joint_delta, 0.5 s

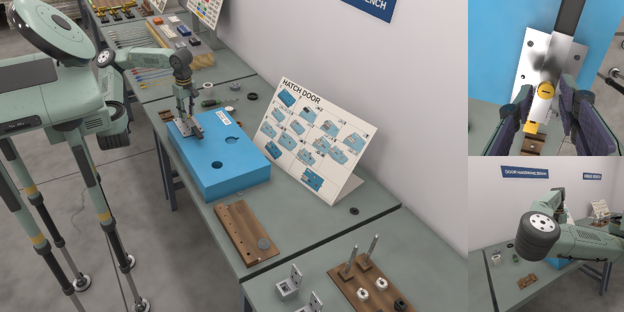R joints -79 106 61 128 59 101 19, 542 57 166, 0 0 -100, -96 -27 0, 32. Torso joints 608. Base. Camera 149 -1147 1042, 34 66 -67, 89 -46 0

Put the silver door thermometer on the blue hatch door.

R532520532391523520518536 B500500500
